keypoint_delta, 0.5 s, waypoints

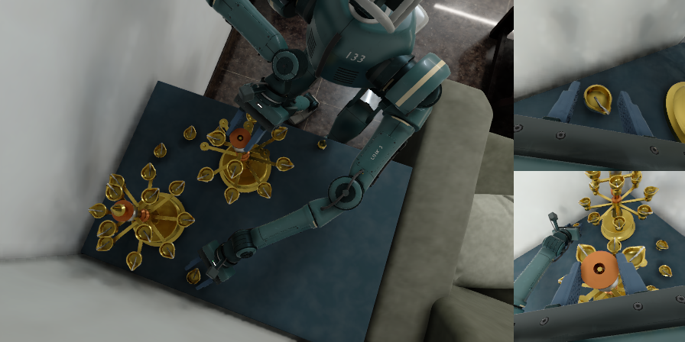R -41 791 238, -52 64 -56, -73 0 68, 47. L -186 1075 -102, -72 53 -46, -53 1 85, 54. Base. Camera 1120, 0 98 20, 100 0 0

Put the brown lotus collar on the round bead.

R500516500493500507507500493 L494516496500500500500500500 B500500500
